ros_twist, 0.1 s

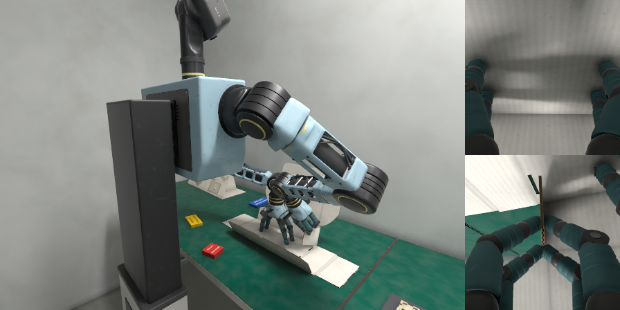R 447 -133 899, 50 -20 -84, 30 95 -5, 0, tips 18 -6 129, 19 6 130, -19 5 130, -19 -5 129. L 416 2 834, 0 0 -100, -1 100 0, 112, tips 18 66 131, 19 -67 132, -19 -66 131, -19 66 131. Base. Camera -298 -567 1337, 64 75 -19, 76 -65 -2

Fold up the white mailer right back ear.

right_twist: {linear: {x: -0.015, y: 0.003, z: -0.030}, angular: {x: 0.04, y: -0.09, z: -0.06}}
right_gripper: {position: 0.000}
right_thumb: {thumb_x: 0.000, thumb_y: 0.000, thumb_z: 0.000}
right_index: {index_x: 0.000, index_y: 0.000, index_z: 0.000}
right_middle: {middle_x: 0.000, middle_y: 0.000, middle_z: 0.000}
right_ring: {ring_x: 0.000, ring_y: 0.000, ring_z: 0.000}
left_twist: {linear: {x: 0.000, y: 0.000, z: 0.000}, angular: {x: 0.00, y: 0.00, z: 0.00}}
left_gripper: {position: 0.101}
left_thumb: {thumb_x: 0.000, thumb_y: 0.000, thumb_z: 0.000}
left_index: {index_x: 0.000, index_y: 0.000, index_z: 0.000}
left_middle: {middle_x: 0.000, middle_y: 0.000, middle_z: 0.000}
left_ring: {ring_x: 0.000, ring_y: 0.000, ring_z: 0.000}
cmd_vel: {linear: {x: 0.000, y: 0.000}, angular: {z: 0.00}}
